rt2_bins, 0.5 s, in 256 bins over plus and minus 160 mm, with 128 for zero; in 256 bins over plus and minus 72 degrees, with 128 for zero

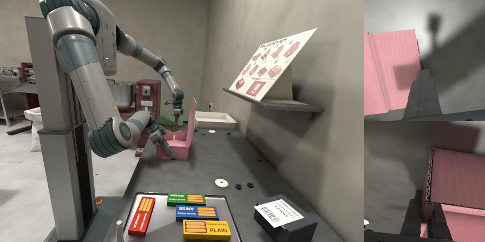R 442 -72 26, 59 -4 -81, 6 100 0, 9. L 471 342 26, 0 0 -100, 6 100 0, 0. Base. Camera 418 -889 461, 7 96 -28, 100 -6 6

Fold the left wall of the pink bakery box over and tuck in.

0 128 128 128 128 128 128 255 129 135 127 128 128 128 255 128 128 128
